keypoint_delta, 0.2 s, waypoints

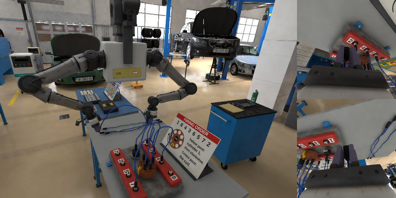R -334 609 945, 25 96 14, -47 0 88, 17. L 24 631 1092, -16 96 -21, 79 0 -61, 17. Base. Camera 849, 1 37 93, 100 -4 0

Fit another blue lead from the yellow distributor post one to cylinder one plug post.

R533499455510493525524493496 L471500472474493490500493469 B500500500
